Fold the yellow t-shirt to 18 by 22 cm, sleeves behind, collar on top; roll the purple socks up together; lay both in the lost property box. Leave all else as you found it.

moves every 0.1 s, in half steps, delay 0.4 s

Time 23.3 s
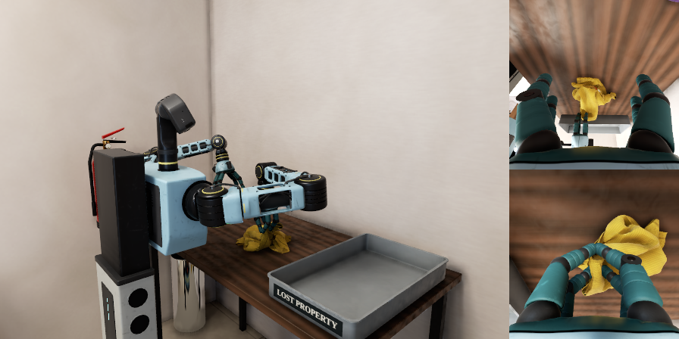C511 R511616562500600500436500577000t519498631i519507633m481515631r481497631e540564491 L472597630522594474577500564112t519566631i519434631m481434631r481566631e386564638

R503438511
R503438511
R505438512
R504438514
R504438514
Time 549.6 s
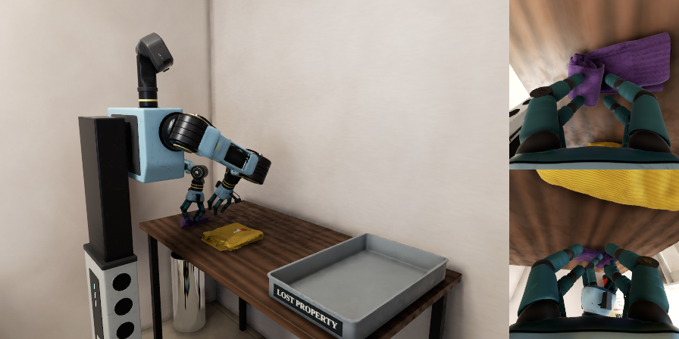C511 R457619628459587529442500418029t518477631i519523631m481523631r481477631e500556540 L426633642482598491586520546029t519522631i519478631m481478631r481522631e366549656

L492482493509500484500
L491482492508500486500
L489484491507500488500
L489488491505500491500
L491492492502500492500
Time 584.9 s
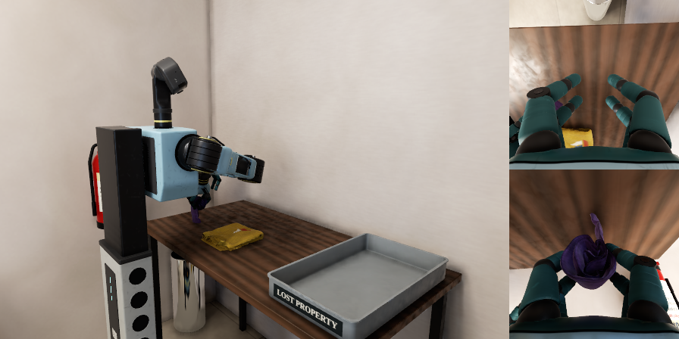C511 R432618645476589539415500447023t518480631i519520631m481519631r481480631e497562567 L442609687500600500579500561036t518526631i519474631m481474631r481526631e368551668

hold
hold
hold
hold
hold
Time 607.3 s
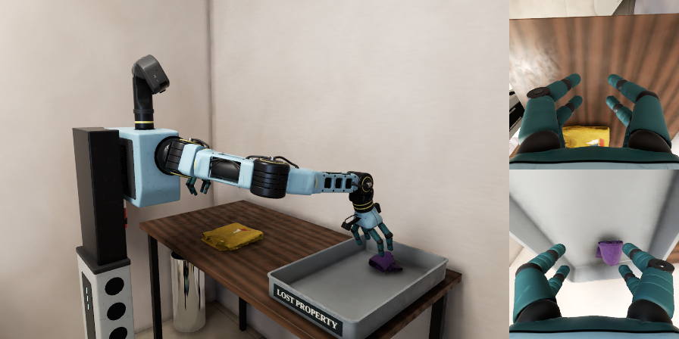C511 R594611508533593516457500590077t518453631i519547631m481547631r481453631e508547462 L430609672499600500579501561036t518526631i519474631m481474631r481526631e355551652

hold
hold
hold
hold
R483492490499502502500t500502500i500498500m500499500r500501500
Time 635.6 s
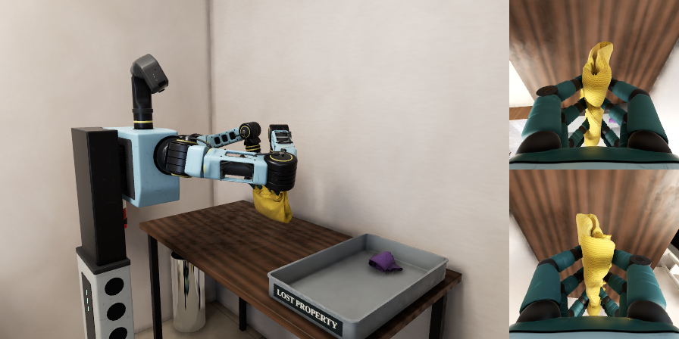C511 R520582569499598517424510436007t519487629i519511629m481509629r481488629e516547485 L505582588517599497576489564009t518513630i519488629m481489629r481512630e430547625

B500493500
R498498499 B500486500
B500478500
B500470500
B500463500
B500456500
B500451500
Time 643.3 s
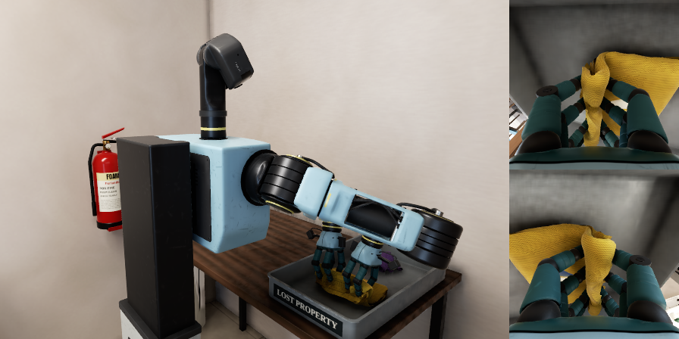C511 R571629474472596494426474438007t519488629i519511629m481510630r481489629e580563402 L555629492490596473574526562009t518512629i519487630m481488630r481511629e491572539

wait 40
R498500499 L497500501
R500504500501500498500 L499504502
R502506501 L499506502501500498500
R502508501502500497500 L499508502
R501510503502500497500 L501510503502500497500
R501510503503500495500 L501510503504500498500
R502510501 L501510503504502498500
R502510501502500497500 L501510503502500497500
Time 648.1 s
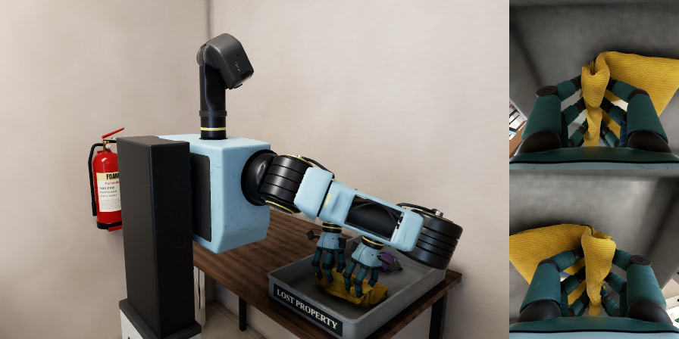C511 R571630474472596495426475438007t519488629i519511629m481510630r481489629e580563402 L556630493490596473574525562009t518512629i519487630m481488630r481511629e491572539

R502508501502500497500 L499508502502500497500
R499506502 L499506502
hold
hold
hold
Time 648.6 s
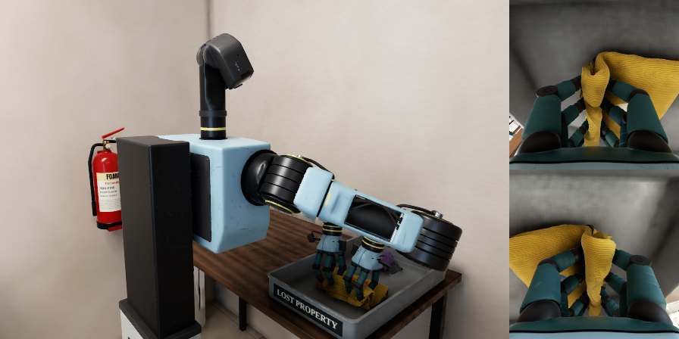C511 R572633474475597496425478438007t519488629i519511629m481510630r481489629e579564402 L557633493492597475575522562009t518512629i519487630m481488630r481511629e491573539

hold
R498500499501500498500 L497498501501500498500
R499500502505500496500 L496500502503500495500
R499502502507500492500 L498502503507500492500
R501504503508500491500 L498504503508500491500
R501504503508500491500 L499506502508500491500
R501506503509500492500 L499506502509500489500
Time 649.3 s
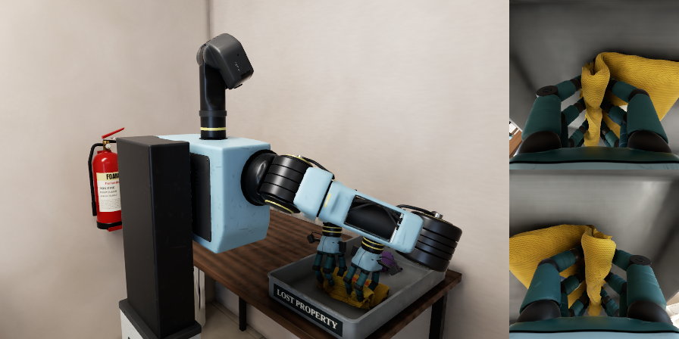C511 R572633475476597497425480437007t519488629i519511629m481510630r481489629e579564401 L557633493493597476575521563009t518512629i519487630m481488630r481511629e491573539

R499506502510500490500 L499506502509500489500
R499506502509500489500 L499506502509500489500
R497506501509500489500 L499508502509500489500
R498508499508500491500r500519491 L497508501508500491500
R498510499507500492500 L497510501507500492500
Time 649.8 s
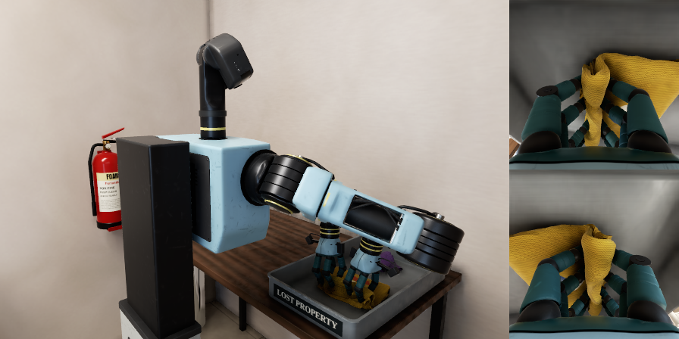C511 R573634475482598504424489436007t519488629i519511629m481510630r481489629e579564399 L557634494500598482576511564009t518512629i519487630m481489630r481511629e490573540

R499498502500500500500 L499500502500500500500
R497496501500500500500 L499498502500500500500
hold
R497500501500500500500
R498500499
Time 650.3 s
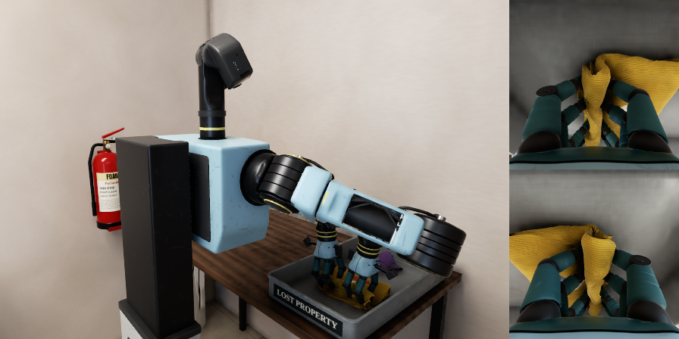C511 R573635475489599510423498436007t519488629i519511629m481510630r481488629e578563396 L557636494507599488577502564009t518512630i519487630m481489630r481511629e489574542

hold
hold
hold
hold
hold
hold
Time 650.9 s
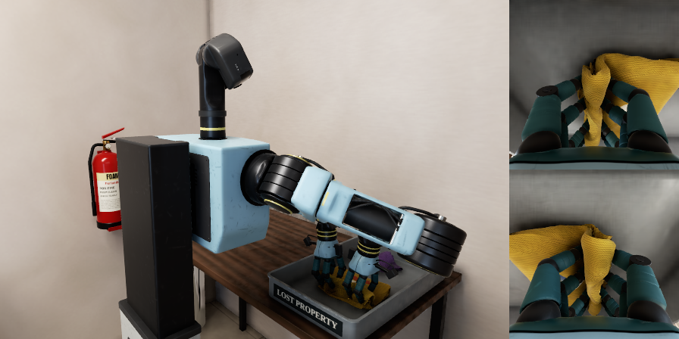C511 R573635475489599509423497436007t519488629i519511629m481510630r481488629e578563396 L557635494507599487577503564009t518512630i519487630m481489630r481512629e489574542

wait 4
R497502501502500497500 L497500501504500498500
R497502501507500492500 L497502501507500492500
R497502498509500489500 L497502501508500491500
R497502498509500489500 L496502500509500489500
R497502498509500489500 L496502500509500489500
R497504498509500489500 L497504501509500489500
R498504499509500489500t500512495 L497504501509500489500r500480490
R497502498509500489500 L496502500510500490500
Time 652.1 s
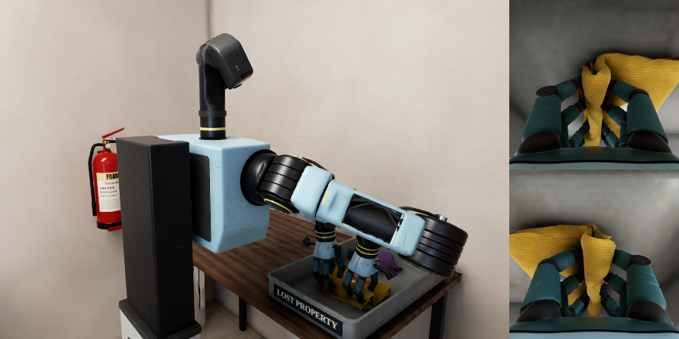C511 R573635475493599513423503436007t519488629i519511629m481510630r481488629e578563394 L557635494511599491577497564009t518512630i519487630m481489629r481512629e488574542

R497502501508500491500 L496502500508500491500
L497502501506500494500
hold
hold
L499502502
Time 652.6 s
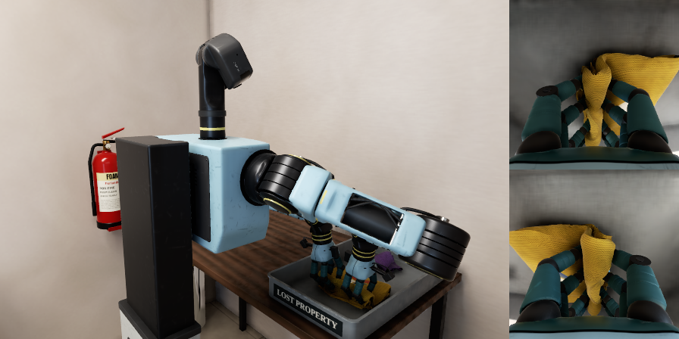C511 R573635475501598519424513436007t519487629i519511629m481510629r481488629e577562391 L557635494519598498576487564009t518512630i519487629m481489629r481512630e487574543

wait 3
R498502499t500511496i500484493m500483492r500518492 L497502501t500488495i500518492m500518492r500482492
R497502498t500503499i500494498m500493497r500508497 L496502500t500496498i500508497m500507497r500492497
R495502497499500502500t500494501i500507501m500507500r500495500 L494502499499500502500t500506501i500495501m500494501r500505501
R493502496t500490501i500512502m500513501r500489501 L494502499t500510501i500490502m500488502r500511501
R493502496498500503500t499490501i500513502m500514501r500488501 L493500496498500503500t500510501i500489502m500487502r500511501
R493500496t499492501i500511501m500512501r500489501 L493500496t500508500i500490501m500488501r500510500
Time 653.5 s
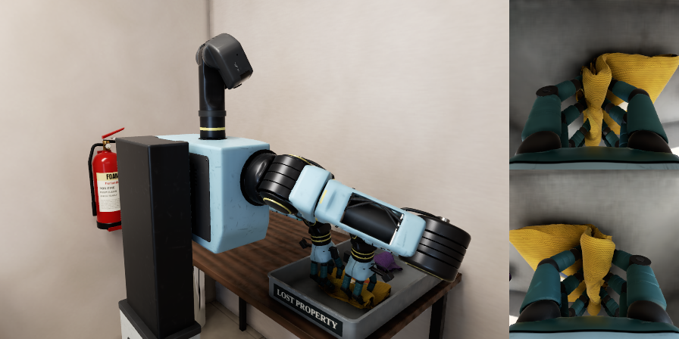C511 R573635475503598521424516436007t519487629i519511629m481510629r481488630e576562390 L557635494521598499576484563009t518513630i519487629m481489629r481512630e487574544

R492498498t499494501i500504501m500505501r500492501 L493498496t500505500i500493500m500494500r500505500
R492498498497500501500t500496501m500501500r500498500 L493500496497500501500i500495500m500499500r500501500
R492500498496500502500t500501500i500495499m500495499r500505499 L493500496496500502500i500499500
Rt500509498i500486496m500486496r500515496 L493500496t500494499i500511498m500510498r500491498
R494502499t500516495i500478492m500479493r500523493 Lt500487496i500520494m500518494r500482494
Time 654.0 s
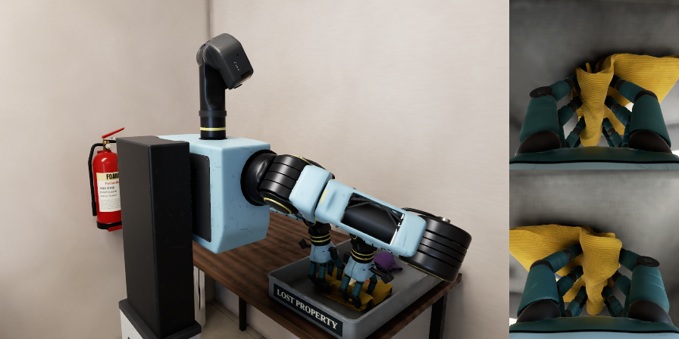C511 R572636474501598520424514436031t518476631i519524631m481524631r481476631e576562390 L556636493519598498576486564032t518524631i519476631m481476631r481524631e487574543

Rt500515495i500480492m500480493r500521493 L497502498t500483495i500526491m500524491r500476491
Rt500508498i500490497m500490497r500511497 Lt500489497i500517494m500516495r500484495
Rt500503501i500498501m500496500r500504500 Lt500495500i500507499m500506499r500493499
R498502499t500501501i500501502m500499501r500501501 Lt500498501i500502500m500502500r500497500
Ri500501501m500500501r500500501 Lt500499500i500501500m500501500r500498500
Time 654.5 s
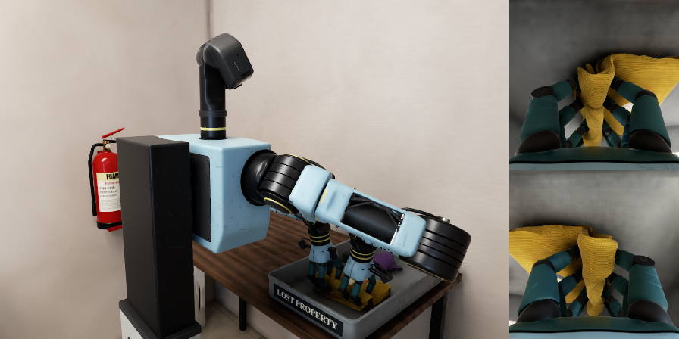C511 R571636474500598518424512436011t518484629i519511627m481512628r481488628e576562390 L555636492518598497576488564017t518518629i519485629m481485629r481515629e487574544

Ri500501501m500500501r500500501 Lt500499500i500501500m500500501r500499500
Rt500500501i500501501m500501501r500499501 Lt500500501i500500501m500499501r500500501
Ri500501501 Lt500500501i500500501m500499501r500501501
Rr500499500 Li500500501
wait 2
R499500502t500499500i500502500m500502500r500498500 L499502502499500502500t500501500i500499500m500498500r500501500
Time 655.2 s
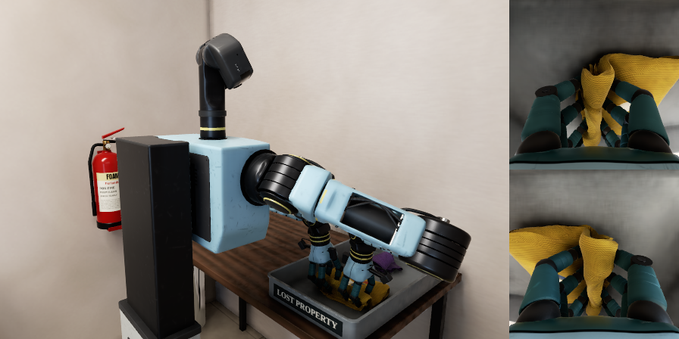C511 R571636474500598518424512436014t518484630i519514630m481515630r481486630e576562390 L555636492518598497576488564015t518517630i519485630m481485630r481515630e487574543

R499500502499500502500t500493501i500508501m500508501r500492501 Lt500507501i500493501m500492501r500508501
R501500503t500486501i500515501m500515501r500485501 L501500503t500514501i500485501m500485501r500515501
R502500504t500485501i500516501m500516501r500483501 L501500503t500515500i500484500m500484500r500516500
Rt500486500i500512500m500512500 L502500504t500513500i500485499m500488500
R501500503499500502500t501490499r500493500 L501500503499500502500t500509499i500487499m500493500
R501500503t501493499i500504500 L501500503i500490499
R501500503i500503500 L501500503i500492500r500501500
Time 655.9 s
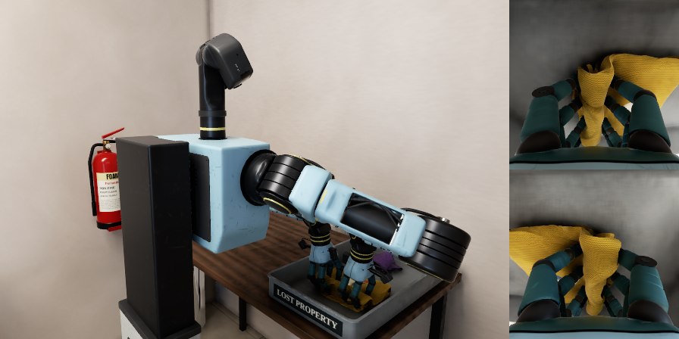C511 R571636474499598518424511436031t518476631i519523631m481524631r481477631e576562390 L556636492517598496576489564032t518525631i519477632m481477631r481524631e487574543

R501500503499500502500 L501500503i500498500m500502500r500499500
R501502503t500502500i500495499m500495499r500505499 L501502503498500499500t500495500i500509500m500509499r500492499
R502504505t500508500i500488498m500489498r500511498 L502502504t500489499i500519498m500516497r500484497
Rt500512499i500482496m500483497r500517497 L502502504497500501500t500484498i500525495m500522494r500478495
R500504504t500511499i500484497m500485497r500515497 Lt500488498i500518497m500515496r500485497
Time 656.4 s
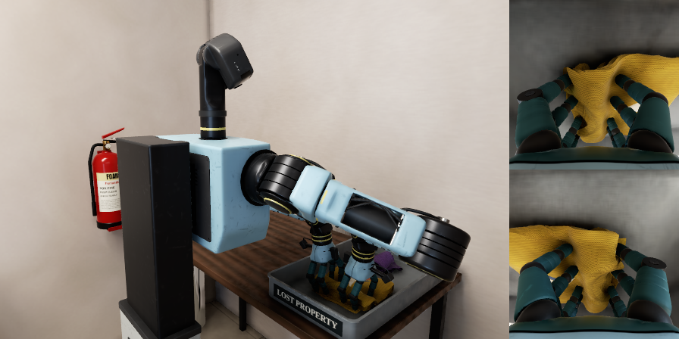C511 R572636474498598517424510436053t519463630i519533631m481533631r481467631e576563391 L556636493516599496576490564057t518536630i519463630m481467631r481533631e488574543

R501502503499500502500i500491499m500491499r500509499 L501500503t500493500i500509499m500507499r500492499
Rt500505500m500497500 Lt500497501i500501501m500501501r500498501
Ri500500501m500500501r500500501 L499502502t500499501i500498502m500499502r500500501
R497502501t500502501i500502501m500502501r500499501 Lr500501502
R497504501i500502501m500502501r500498501 Li500498501m500499501
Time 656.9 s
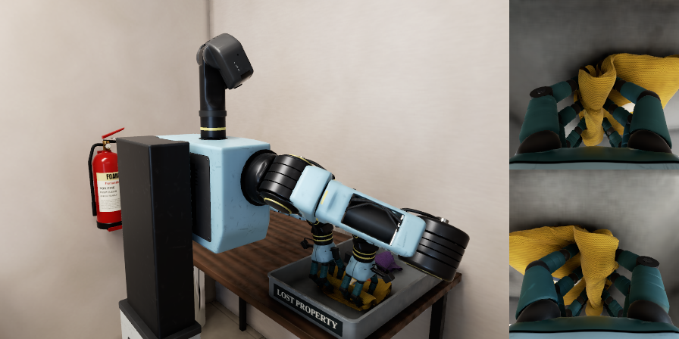C511 R573637475498598517424510436027t519474630i519517628m481518628r481482629e577563392 L557636494516599495576491564021t518522629i519485627m481486627r481516628e488574543

Ri500502501 Lt500500501i500498501m500499501r500501501
Rm500501501 Lm500498501r500501501
Rt500500501i500501501m500501501r500498501 Li500498501
Li500499501
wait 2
Rt500499500i500502500m500502500r500498500 Lt500502501i500498501m500498501r500502501
Rt500493500i500510501m500509501r500490501 Lt500509501i500490501m500489502r500510501
Rt500487501i500518501m500517501r500482501 L499502502t500516501i500482501m500481501r500519501
Rt500485500i500519500m500518500r500481500 Lt500518500i500480500m500479500r500520500
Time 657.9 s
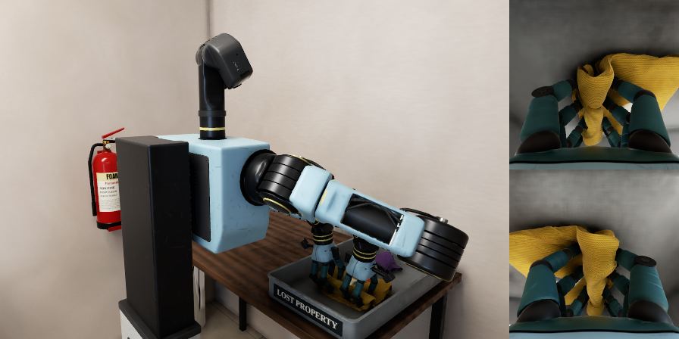C511 R573636476498599517424509436027t519476631i519519631m481520631r481481630e577563392 L557636494516599495576491564024t518521631i519481631m481483630r481518631e488574543

R499504502t500486500i500519500r500483500 Lt500515499i500481499r500518499
Rt499490499i500517499r500488499 Lt500511499i500484499r500509499
Rt499493500i500514500r500496500 Li500487500
Ri500512500 L498504499500500500500i500490500
Ri500509500r500502500
R498504499t501500500i500502500m500498500 L499502502i500498500m500502500r500498500
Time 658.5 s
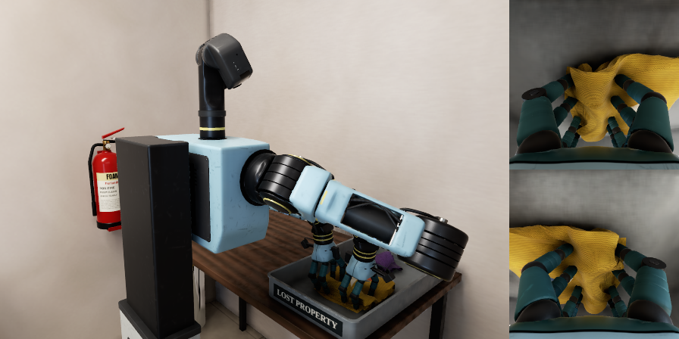C511 R573636476497599517424509436055t519462631i519533631m481537631r481463631e577563392 L557636494516599495576491564056t518538631i519466631m481464631r481536631e488574543

Rt501507500i500489501m500491500r500509500 L499502502t500494501i500509501m500508500r500492500
R500502500t500513500i500479499m500483498r500517499 Lt500489500i500517500m500515499r500485499
Rt500516499i500473497m500478496r500522497 L499502502t500486500i500522499m500518498r500482498
R501504503i500480498m500485498r500516498 Li500517498m500513498r500487498
Rt500510499m500491499 L501502503t500492499i500510499m500508499r500492499
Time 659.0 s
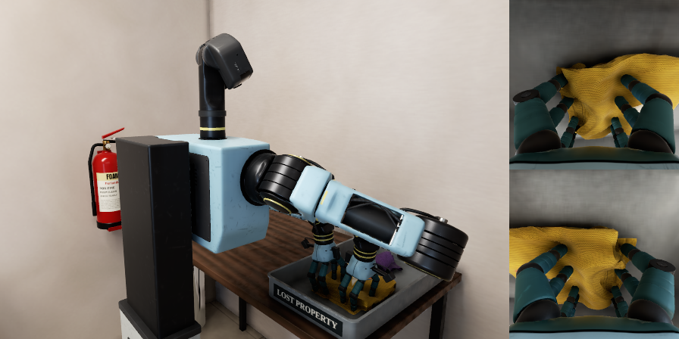C511 R573636476497599516424508436072t518456631i519544630m481540631r481459631e577563393 L557636494515599494576492564072t518544630i519456630m481460631r481540631e488574543

R499502502 Lt500494500i500505500
Ri500500501m500499501r500501501 L499502502i500502501m500501501r500498501
Rm500501501r500499501 Li500500501r500500501
Ri500502501 Lr500500501
R499504502t500502501m500502501r500498501
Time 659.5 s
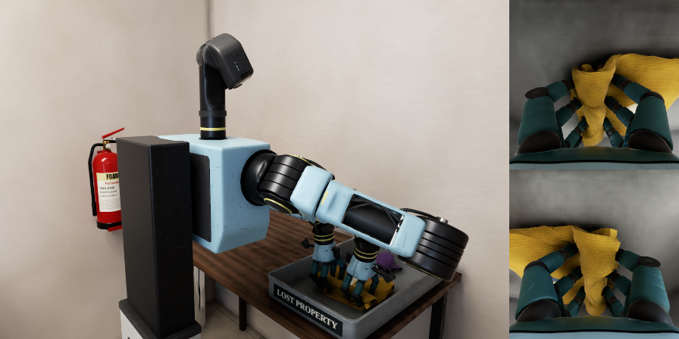C511 R573637476497599517424509436032t518471630i519520629m481519629r481479629e577563393 L558636494515599495576492564038t518531631i519476629m481478629r481523629e488574543

Rt500501501i500502501
Rm500502501r500498501
Lr500501500
Li500499500m500499500
hold
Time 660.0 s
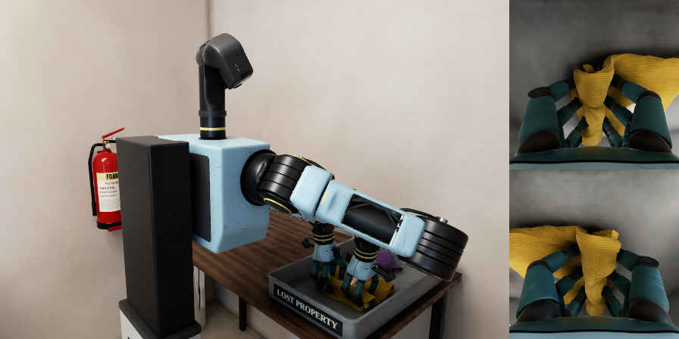C511 R574637476497599517424509436030t518474630i519520630m481520630r481479630e577563393 L558636494516599495576491564034t518527631i519477630m481478630r481522630e488574543

hold
Rt500498501i500503501m500503501r500497501 L500504500t500501500i500497501m500497501r500503501
Rt500491501i500512501m500512501r500488501 Lt500508501i500489502m500489502r500511502
R500504500t500482501i500522501m500522501r500478501 L501502503t500517501i500479502m500479501r500521501
R502504501499500502500t500480500i500524500m500523500r500477500 Lt500518500i500477501m500478500r500522500
Rt500482499i500523500r500480499 L502504504t500516499i500477500r500518499
R501506503t500487499i500520499 L501506503499500502500t500511499i500480499r500509499
Rt500492499i500517499r500495499 Lt501507499i500483498
R499506502500500500500i500514499r500499500 L500504500i500486498
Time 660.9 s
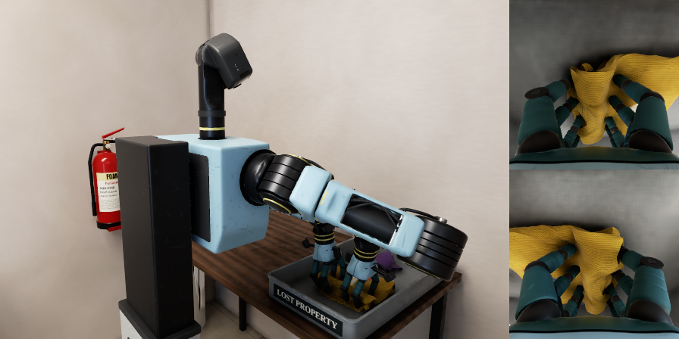C511 R574636476498599517424509436051t518464632i519531631m481534632r481466632e577563393 L558636495516599495576491564052t518538632i519469631m481465632r481535632e488574542

R499504502i500511499r500501500
R499502502t500503501i500496501m500496500r500505501 L502502501t500500501i500498500m500501500r500498500
Rt500509501i500485501m500490500r500511501 L501500503t500494501i500510501m500507500r500493500
R500500500t500514501i500477500m500483499r500518500 Lt500490501i500517501m500513500r500487500
R502502501500502500500t500513500i500477499m500483499r500517499 L501500503t500487501i500522501m500517500r500484500
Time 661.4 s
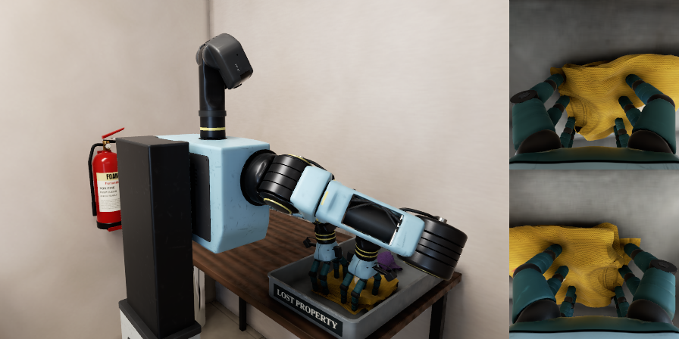C511 R574636477497599516424507436085t518448630i519550630m481546631r481452631e577564394 L559636495514599494577493564086t519551630i519449630m481454631r481547631e489574542

R501502503t500510500i500485499m500489499r500511499 Lt500490500i500516500m500512499
Rt500509499i500491499m500493499r500507499 L501502503t500492499i500511500m500508499r500492499
Rt500508499r500504499 Lt500493499i500506499m500505499r500495499
L499500502i500504500
R498502499t500504500i500498500 Lt500495500
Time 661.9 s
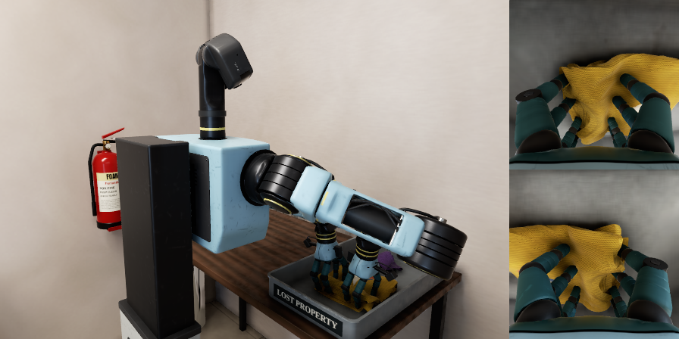C511 R575636477497599515423507436054t518460631i519531631m481531631r481468631e577564394 L559636496514599494577493564063t519541632i519462631m481466631r481535631e489573542

hold
Ri500500501m500500501r500500501
hold
hold
Rt500500501i500503501m500502501r500497501 Lt500500501i500498501m500498501r500502501
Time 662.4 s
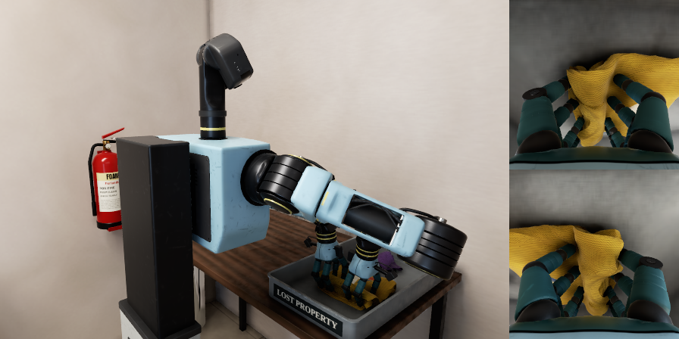C511 R575636477497599516423508436041t518468630i519525630m481527630r481473630e577564394 L560636496514599494577492564047t519533631i519470631m481472630r481528630e489573542

Rt500491501i500513501m500512501r500488501 Lt500509501i500489501m500488502r500511502
R497502501t500482501i500524501m500523501r500477501 L498502499497500501500t500518500i500479501m500478501r500522501
Rt500479500i500526500m500525500r500476500 L500502500t500520500i500477500m500476500r500524500
R499502502499500502500t500482499i500525498r500478498 Lt499517499i500478499
Rt500488498i500521497r500488498 Lt499512499i500482498
R500504500t500492498i500516497m500504499r500495499 L499502502t499508498i500486497
Ri500512498
Rr500501500 Lt500501500i500498500m500501500r500499500
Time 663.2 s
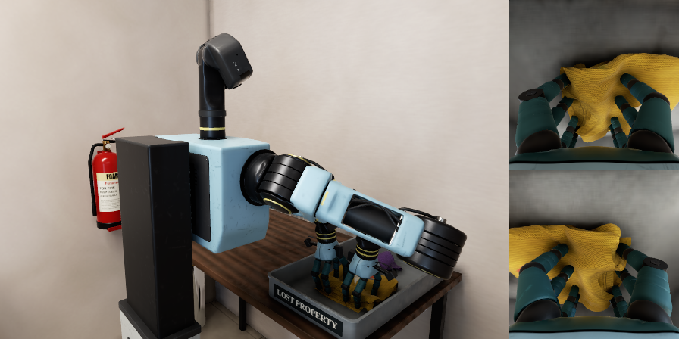C511 R575636478497599515423507436071t518453632i519541632m481544632r481456632e577564395 L560636496514599494577493564074t519547632i519457632m481455632r481544632e489573542

R497500501t501500500i500505499 L497500501t501494502i500510502m500508501r500492501
Rt501502501i500500501m500499500r500502500 L499500502500500500500t501489502i500518503m500514501r500486501
R499502502t500508502i500489502m500493501r500508501 Lt500487502i500521502m500516501r500484501
Rt500512502i500482503m500487501r500513501 Lt500490501i500516501m500511500
Rt500511502i500482503m500487502r500513502 Lt500493500i500510500r500494500
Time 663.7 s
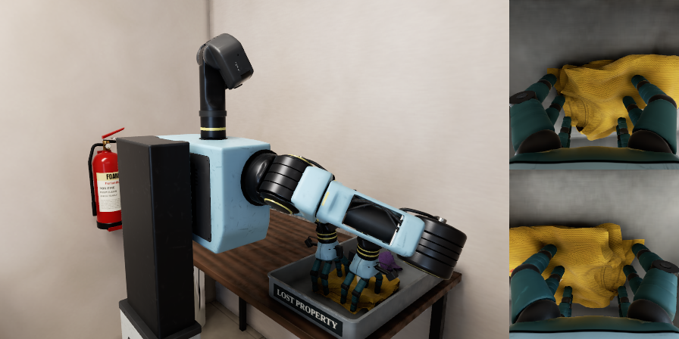C511 R576637478496599515423507436103t518441630i519560630m481554631r481445631e577564395 L560636496514599493577494564103t518559630i519440630m481446631r481553631e489573542

R499502502500500500500t500508501i500486502m500492501r500508501 Lt500495499m500502499r500497499
Rt500505500i500491501m500497500r500504500 L502502501t500496499i500502499r500499499
R501504503t500503499i500495500m500501499r500500499 Lt500496499i500502499m500501499
Ri500498499r500499499 Li500502499r500499499
R500502500i500498500m500501499 L499500502t500496500m500501500
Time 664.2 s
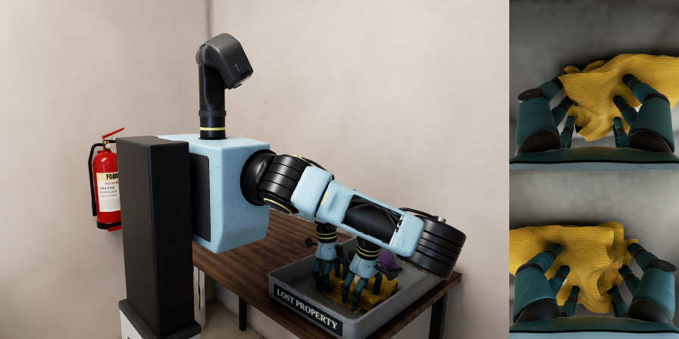C511 R575636478496599515423506436085t519450632i519552632m481544632r481455632e577564395 L560636496514599493577494564071t518547632i519459632m481462632r481538632e489573542

Rt500502500i500497500m500500499 Li500502500m500501500
Ri500497500 L499502502499500502500
R499502502499500502500
Rt500502500 Lt500498500
hold
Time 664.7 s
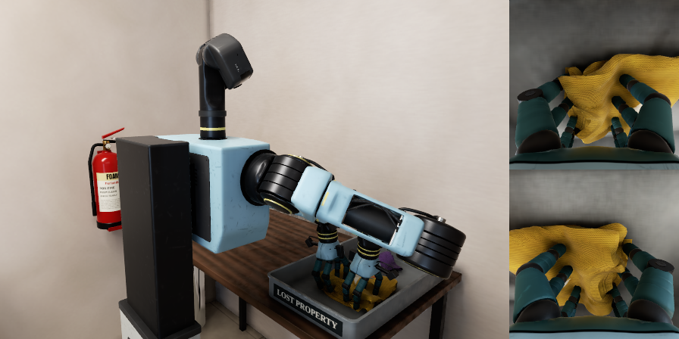C511 R576636478496599515423506436077t519454631i519547631m481542632r481458631e578564396 L561636496514599493577494564064t519542631i519462631m481463631r481536631e489573542

R497500501 L497500501
Rr500501500
hold
hold
Rt500502500
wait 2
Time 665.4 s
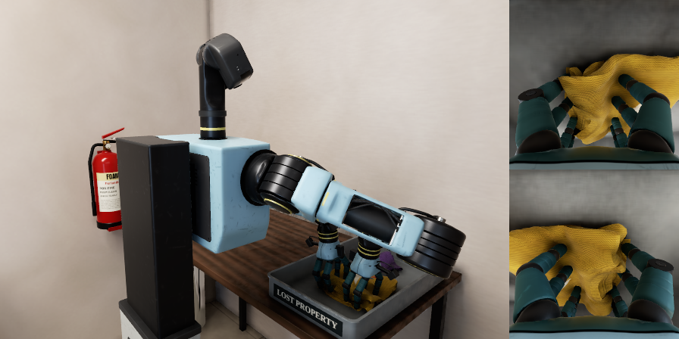C511 R576636478495599514423506436073t519456631i519545631m481542631r481459631e578564396 L561636497513599493577494564062t518541631i519463631m481464631r481535631e489573542

Rm500499500
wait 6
R496502500m500501500 Lt500499500i500499500r500501500
Rt500497500i500503500m500505500r500495500 Lt500505501i500492501m500492501r500509501
Rt500491501i500509500m500512500r500488500 L496502500t500515501i500481501m500481501r500520501
Rt500488501i500512500m500515500r500485500 Lt500520500i500476500m500475500r500525500
Rt500489500i500511499r500486499 L497502501t500518499i500478499
Rt500492499i500509499r500489499 Lt500513498i500482498r500512499
Ri500506499r500492499 Lt500508498i500488497
Rr500494499 Li500491497
Ri500503500
Ri500502500 Lt500495502i500505502m500505501r500494501
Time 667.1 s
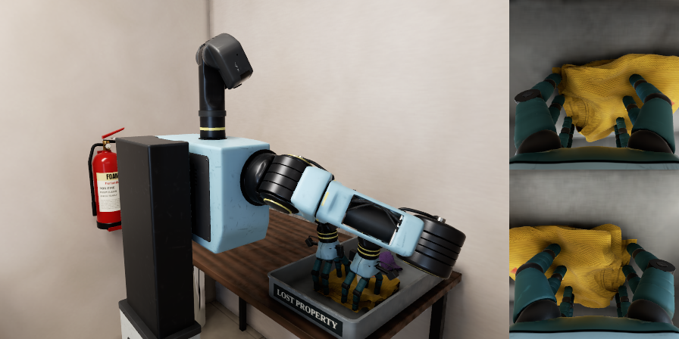C511 R576636478495599514423505436093t519444632i519554631m481554631r481446632e578564396 L560636497513599493577494564100t518559632i519443632m481443632r481556632e489573542

Rt500504501i500494501m500495501r500506501 L498500499t500490503i500514504m500511502r500488502
Rt500509502i500487502m500489502r500513503 Lt500487504i500519506m500515503r500484503
R496502500t500511502i500483502m500485502r500517503 L497500498t500490502i500514503m500511502r500488502
Ri500487502m500489501r500513502 Lt500495501i500507502m500504501r500495501
Rt500504500i500494500m500496499r500505500 Lt500499499i500502499m500498499r500502499
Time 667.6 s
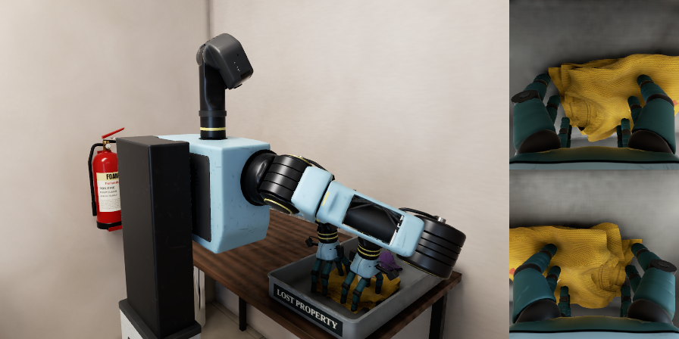C511 R576637478495599514423505436102t519441631i519559631m481557631r481439631e578564396 L560637497513599493577495564112t518566630i519432630m481439632r481561631e489573542

Rm500501499r500500499 L497504501i500499499m500495498r500504499
R497502501i500500499m500503499r500498499 Lt500501499i500498498m500495498r500505498
Rr500498499 L496502500
R497502498m500502499
Rt500501499i500501499m500502499r500498499
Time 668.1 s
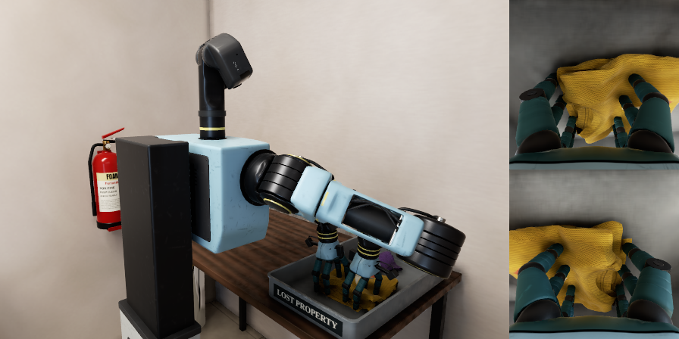C511 R576636478495599514423505436081t519450632i519547633m481544633r481453633e578564396 L560636496513599493577494564094t518556633i519446634m481451634r481548634e489573542

Ri500501500 Lt500499500m500499500
R496502500 Li500499500
Rt500502500i500499500 L497500498r500501500
Ri500499500m500499500r500501500 Lm500499499
L497502498
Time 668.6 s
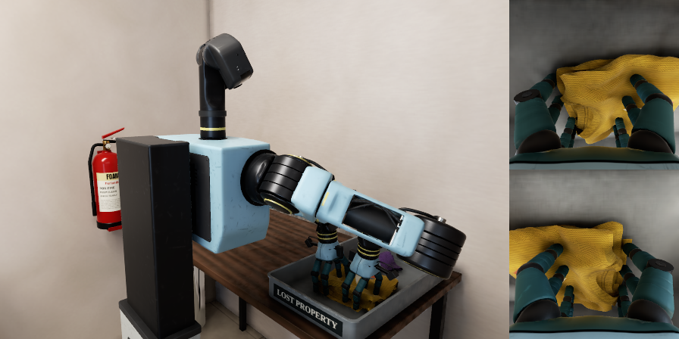C511 R576636478495599514423506436082t519449631i519547631m481547631r481451632e578564395 L560637496513599493577494564098t518558631i519444632m481446632r481553632e489573542

L497502501
Lt500499500r500501500
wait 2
R496496500 L497494501
R496488500 L497488501
R496478500 L499476502498500499500
R497468501500498500500t500502500 L500468500
R498464499 L499464502
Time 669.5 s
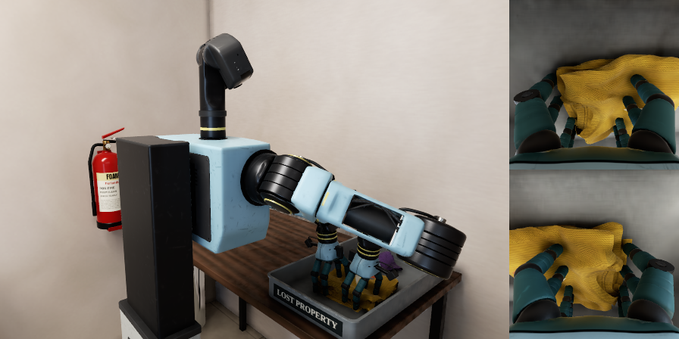C511 R576636478495599514423505436081t519450631i519547631m481547631r481451631e578564395 L560637496513599493577494564099t518558631i519443632m481445631r481554632e489573542

R502462501t500496500i500506500m500506500r500495500 L500462504499500502500t500505500i500495499m500494500r500508499
R503464502499500502500t500491500i500510500m500510500r500492500 L502462505m500493500
R507464504 L502462508m500494500
R509464505 L503466511499500502500
R510464506499500502500 L504466514
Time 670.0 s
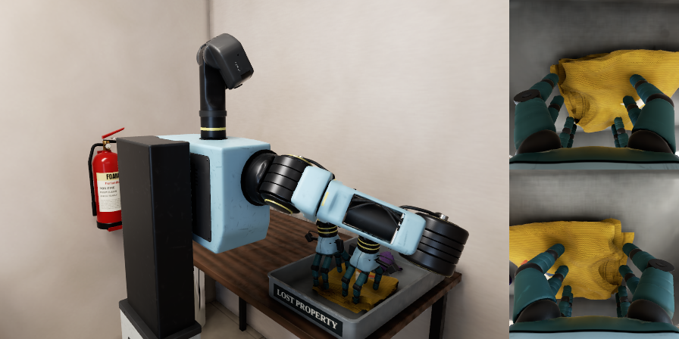C511 R576631478495599514424506436079t519452631i519547631m481547631r481451631e578562395 L560631496513599493577495564098t518557631i519443632m481444631r481554632e489572543

R512466507 L506466515497500501500
R515466506496500502500 L507466516496500502500
R517466507 L509468517
R517468507496500502500 L510468519498500503500
R517470510 L510470519
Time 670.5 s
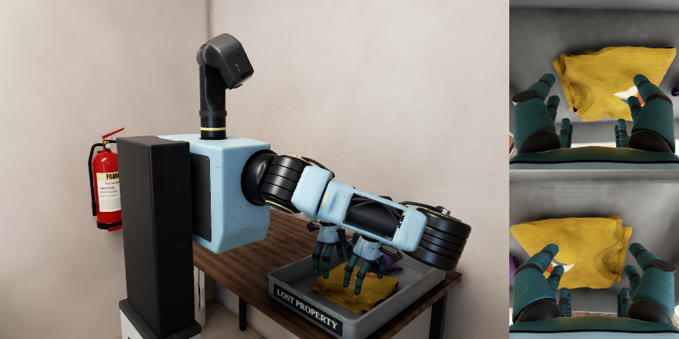C511 R578623478494599514424504436097t519443631i519557631m481556631r481444632e579560395 L561623498512599492577496564108t518562631i519438631m481438631r481561631e490568544

R518472508499500502500 L510472519499500502500
R517476507499500502500 L507476516499500502500
R510482506 L505482512
R504490505
hold
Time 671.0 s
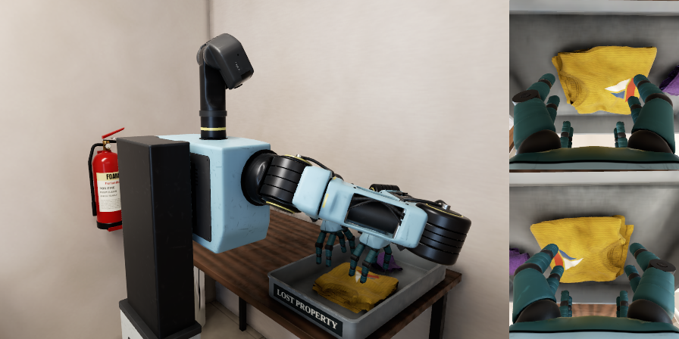C511 R582617480492599512423501436097t519443631i519557631m481556631r481444632e580558397 L564617502510599490577499564108t518562631i519438631m481438631r481562631e491565545

hold
hold
R500498496500500500500t500506500i500495500m500495500r500505500 L497498505498500499500t500494500i500506500m500506500r500494500
R504500493502500501500t500512500i500489500m500489500r500511500 L497500510t500488500i500513500m500512500r500487500
R509500492t500512500i500489500m500489500 L496500519497500498500t500488500
R513500489502500504500t500512500i500489500m500489500r500510500 L496502523497500498500t500489500i500512500m500511500r500488500
